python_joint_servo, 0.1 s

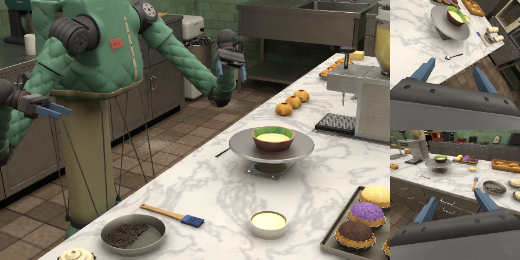R joints -18 35 64 124 -86 75 -45, 461 -692 229, 90 34 -29, 41 -88 23, 88. L joints 37 19 -30 125 -132 79 25, 715 -35 211, 50 -70 -51, -65 -69 31, 90. Torso joints 702. Camera 1633 -1778 785, -49 79 -37, 85 52 -2
right.servo_j([-0.322, 0.618, 1.119, 2.164, -1.494, 1.311, -0.778])
right.gripper.move(0.088)
left.servo_j([0.654, 0.335, -0.527, 2.175, -2.308, 1.383, 0.437])
left.gripper.move(0.090)
torso.move(0.702)

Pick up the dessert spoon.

right.servo_j([-0.313, 0.674, 1.071, 2.112, -1.525, 1.312, -0.821])
right.gripper.move(0.083)
left.servo_j([0.703, 0.265, -0.575, 2.118, -2.387, 1.496, 0.593])
left.gripper.move(0.087)
